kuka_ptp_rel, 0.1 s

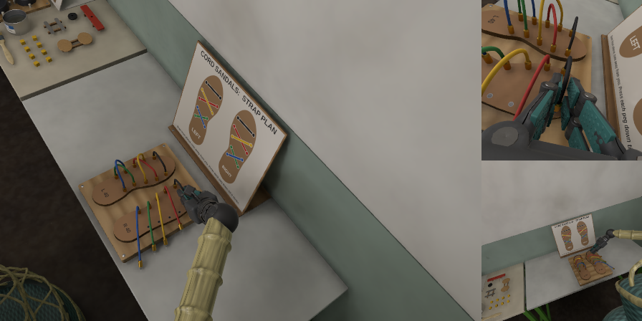R joints 106 55 70 101 -35 -53 -68, 747 -145 78, -3 78 -63, 100 3 0, 11. Torso joints 513. Base. Camera 456 -715 1206, 37 43 -82, 83 -55 8

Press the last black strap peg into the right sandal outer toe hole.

GRIP(0.3)
